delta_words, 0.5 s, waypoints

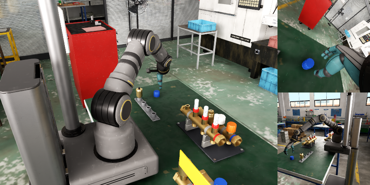R 101 554 1155, 0 100 -1, 6 1 100, 49, tips 12 8 104, 20 70 105, 6 70 105. Base. Camera 620, -2 46 89, 100 4 0

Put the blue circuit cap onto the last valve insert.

R left 20 down 41 near 3 tipaway 0 open 1t499500500i500500500m501500500 B500500500
